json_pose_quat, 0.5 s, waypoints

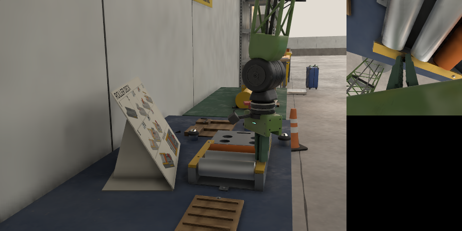R 619 88 53, 0 0 -100, 91 -42 0, 8. Base. Camera 130 893 384, 70 -68 -21, -70 -71 -3
{"arm": {"position": [0.619, 0.088, 0.053], "rotation": [0.003, -0.843, -0.538, 0.000], "gripper": 0.008}, "base": [0.000, 0.000, 0.000]}

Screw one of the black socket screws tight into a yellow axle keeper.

{"arm": {"position": [0.619, 0.087, 0.054], "rotation": [0.001, -0.983, -0.184, 0.001], "gripper": 0.006}}
